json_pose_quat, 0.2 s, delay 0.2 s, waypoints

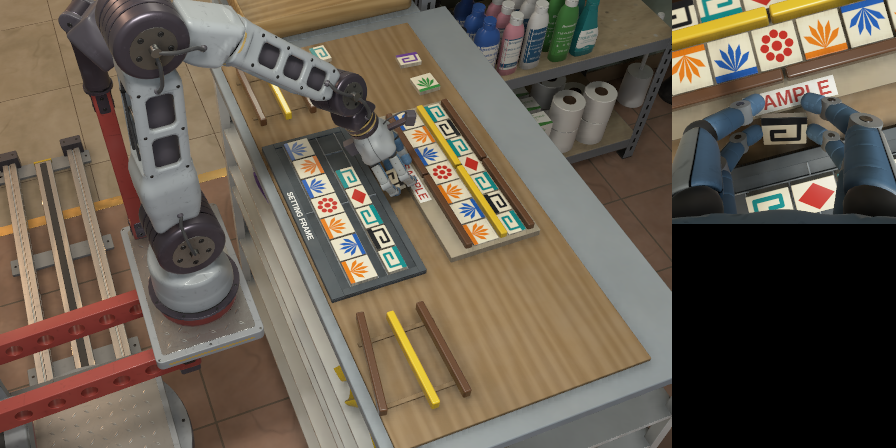R 746 1 44, 48 -11 -87, -23 -97 0, 35, tips 18 -26 146, 18 25 146, -18 32 147, -18 -31 147. Base. Camera 245 -946 1165, 23 60 -77, 93 -36 0
{"arm": {"position": [0.746, 0.001, 0.044], "rotation": [0.028, 0.961, -0.114, 0.251], "gripper": 0.035, "thumb": [0.018, -0.026, 0.146], "index": [0.018, 0.025, 0.146], "middle": [-0.018, 0.032, 0.147], "ring": [-0.018, -0.031, 0.147]}, "base": [0.000, 0.000, 0.000]}

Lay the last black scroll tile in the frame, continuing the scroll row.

{"arm": {"position": [0.748, 0.006, 0.060], "rotation": [0.028, 0.962, -0.110, 0.247], "gripper": 0.040, "thumb": [0.018, -0.028, 0.147], "index": [0.018, 0.029, 0.146], "middle": [-0.018, 0.027, 0.146], "ring": [-0.018, -0.027, 0.147]}}
